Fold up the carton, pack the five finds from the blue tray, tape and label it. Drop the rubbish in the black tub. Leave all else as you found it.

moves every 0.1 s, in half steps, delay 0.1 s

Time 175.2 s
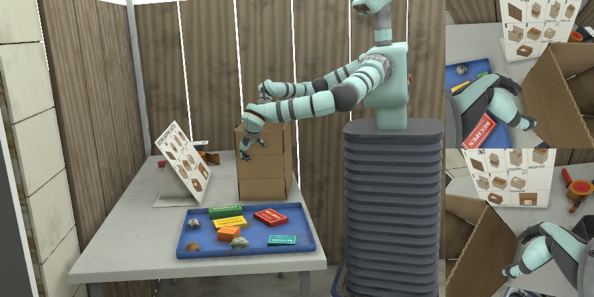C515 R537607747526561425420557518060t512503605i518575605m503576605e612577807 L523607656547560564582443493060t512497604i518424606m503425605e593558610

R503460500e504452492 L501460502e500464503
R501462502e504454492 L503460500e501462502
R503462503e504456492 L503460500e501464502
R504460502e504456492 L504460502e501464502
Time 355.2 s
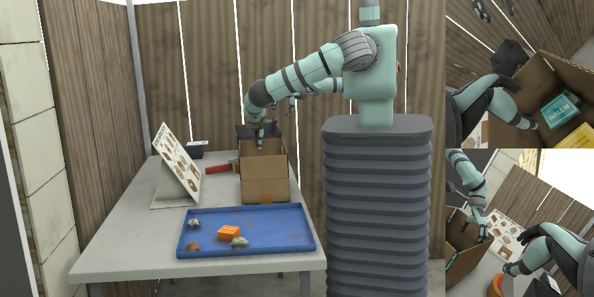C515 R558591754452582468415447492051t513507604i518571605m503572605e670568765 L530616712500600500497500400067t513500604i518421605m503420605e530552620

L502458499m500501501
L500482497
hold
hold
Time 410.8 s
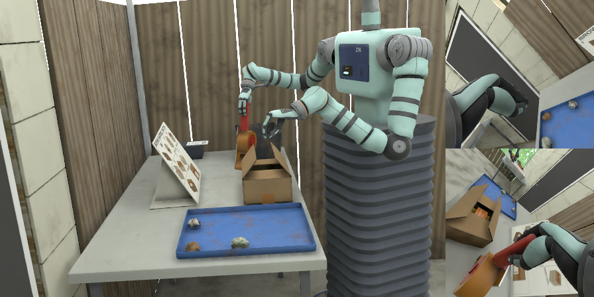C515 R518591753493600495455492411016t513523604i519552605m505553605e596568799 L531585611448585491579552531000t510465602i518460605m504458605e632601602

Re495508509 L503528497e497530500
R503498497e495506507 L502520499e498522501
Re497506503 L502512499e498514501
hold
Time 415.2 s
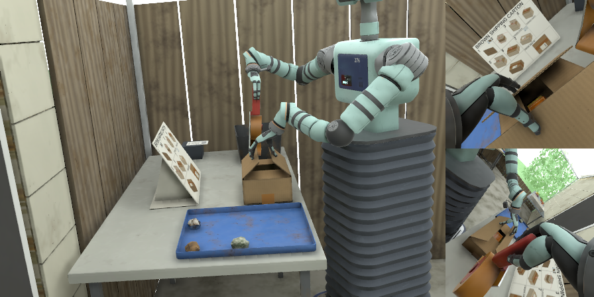C515 R532573751495599490499490401016t514523604i519552605m504552605e593560805 L533624689500599513600500499079t512506604i517414605m503415605e592589617

L502552499
L502544499t500494502i500505501m500504501
L503532497t500493501i500504500m500504501
hold
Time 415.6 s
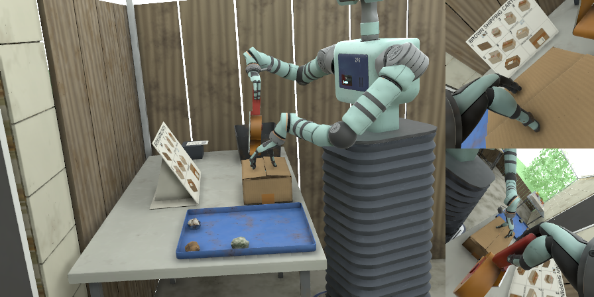C515 R532573751495599490499490401016t514523604i519552605m504552605e593560805 L533634689500599513600501498070t513502605i517421606m503417604e594591618

Rt502525490m500495498 Lt500492501i500504500m500505501
Lt500490501
Lt500491501i500501501
R495498494 L500516494t500494500i500498500m500504501 B499500497
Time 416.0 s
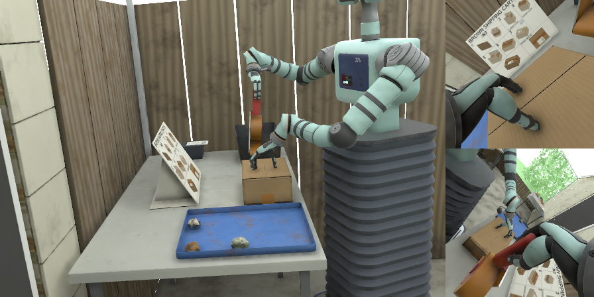C515 R532573751495599490499490401016t514523604i519552605m504552605e593560805 L533634689499599513600501498068t512502605i517425606m504417604e594591618

R488498486501498502500 L497516487502498499500t500496500i500496500m500503502 B499501493
R485498482501494502500 L496516483502496499500t500497500i500496499 B498501489
R478498477500494500500 L494516477500494497500t500498500i500496499 B497501485
R475498474498494501500 L493516472500492497500t500499500m500502501 B496501482
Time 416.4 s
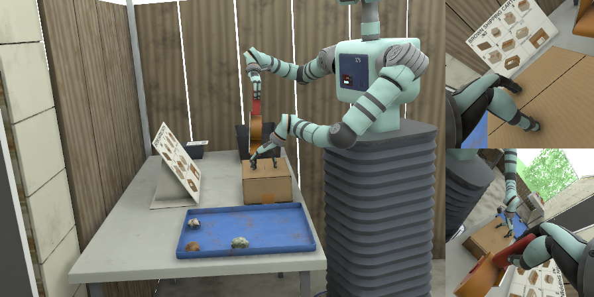C515 R532573751495599490499490401016t514523604i519552605m504553605e593559805 L533634689499599514600501498070t513503605i517422606m504417604e594591617

R474498472498492501500 L493516472500492497500m500501501 B496502481
R475498474501492502500 L494516474500494497500i500498500 B497502482
R477498475501494502500 L494516474502494499500t500499500e501498486 B497501483
R480498480 L495516478502494499500e500498487 B497501486
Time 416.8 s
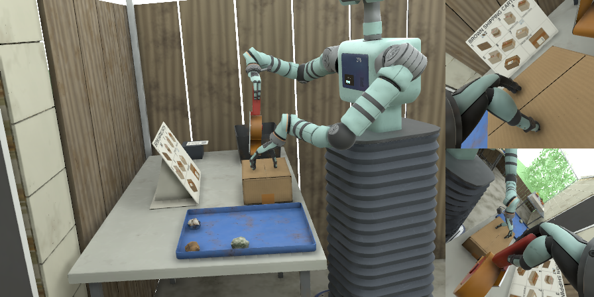C515 R532573751495599490499490401016t514523604i519552605m504553605e593558806 L533634689499599513600501498072t513503605i517420606m503417604e593591617

R487498487498498501500 L497516487500496497500t500499500e502502493 B498501490
L499516493
R497498497
hold
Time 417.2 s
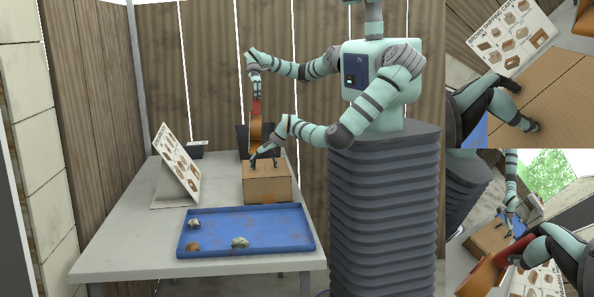C515 R533573751494599489498489401016t514523604i519552605m504553605e594557806 L533634689499599513600501498073t512503604i517419606m503417604e591591616

Lt500499501m500500502
L504516499
hold
hold
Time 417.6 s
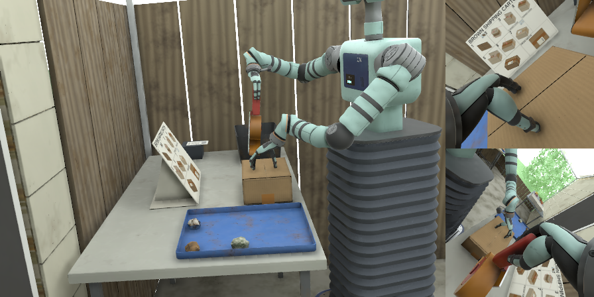C515 R532573751494599489498489401016t514523604i519552605m504553605e594558805 L533634689499599513600502498073t512503605i517419606m503418604e591591616

R504502499 L499502498500500500500
R527524495498498501500 Lt500498500i500501500m500501501
R547546487497496500500 Lt500495501i500503501m500501501
R534544463502500499500 Lt500493501
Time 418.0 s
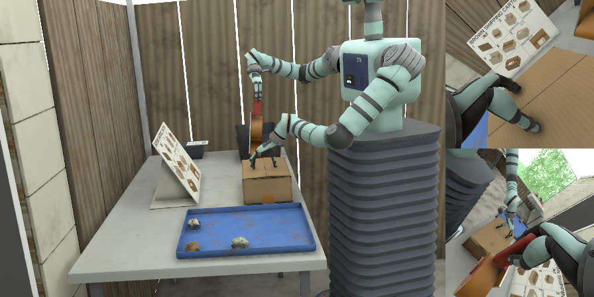C515 R535576751494599489499489401016t514523604i519552605m504553605e597560806 L532633689498599513600502498073t513505605i517419606m503419605e591591616

R513530437507504499500 Lt500495501i500501500
R501514413506508500500e462516480 Lt500494501i500501500
R496500402502512499500e454520476 Lt500491501i500503500m500503500
R497496422496514498500e465516480
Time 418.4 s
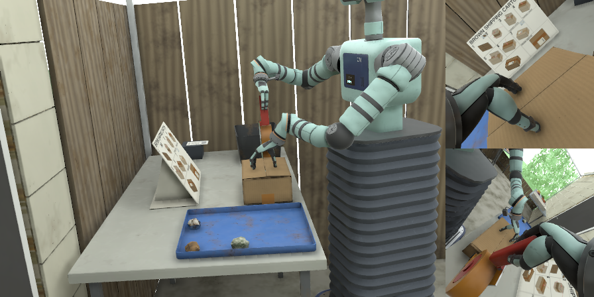C515 R539583738494600492496492400016t513524604i519552605m505553605e596566803 L532633689498599513600502498071t513504605i517421606m503418605e591591616

R500496448492516499500 Lt500492501i500501500m500502500
R501494470487512500500t507526490 Lt500495501i500498500m500501501
R500492484484508500500 Lt500497501i500497500m500500501
Ri498487495m500496498 Lt500498500
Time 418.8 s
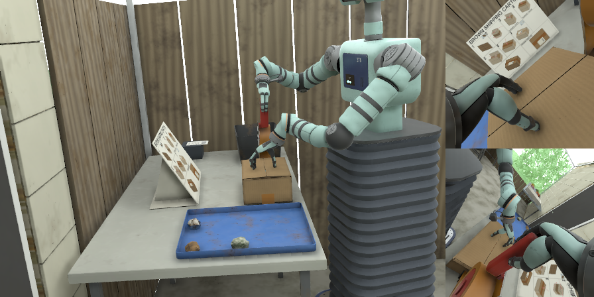C515 R539583726494599489485489402018t510520604i518549604m505552605e591569800 L532633689499599513600502498069t512502605i517422606m503419605e591591616

R501496492490502501500 Lt500499500i500498500
Rt509529490i499489496m500497499 Lt500496500i500501500
R500498494 Lt500495501
Lt500497500i500500499
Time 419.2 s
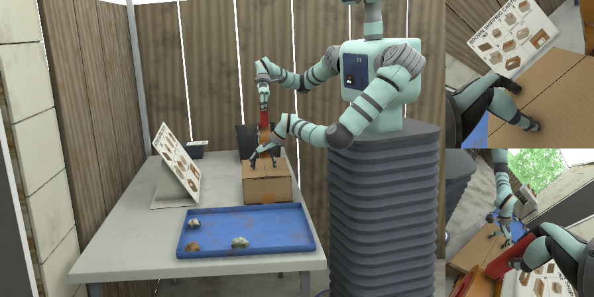C515 R538582726494599488483487402018t510519604i517548604m505551605e591569800 L532633689498599513600502498070t512502605i517421606m503419605e591591616

R500492494 Lt500498500
R500486494t510530490 Lt500499500i500498499m500499500
R500484494 Lt500499500i500498500
R502482493
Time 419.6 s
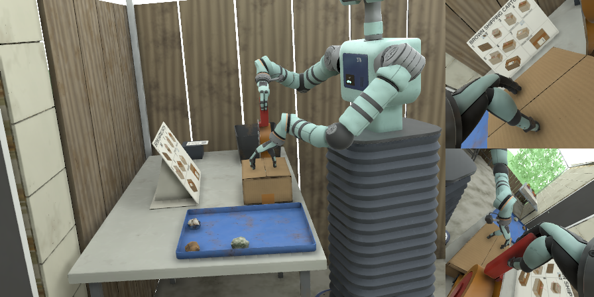C515 R538581726494599488483487402018t511519604i518548604m505551605e591568800 L532633689498599513600502498071t512503605i517420605m503419605e591591616

R502482490494500500500 Lt501500500
R501484492499498498500
R501486510504490499500t510530490
R501482533508484501500 Li500499500
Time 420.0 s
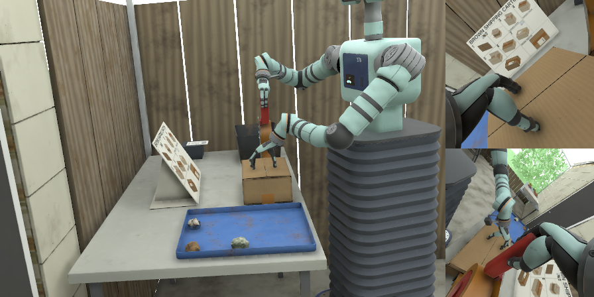C515 R539578726494599490485490402018t512519605i518549605m505551605e589565801 L532633689499599513600502498071t513503605i517419606m503419605e591591616

R500468547508478501500
R501456541508478501500t506529489i498486494
R501462492518486500500t502527489i498484493e459446495
R500478440531494500500e420444470
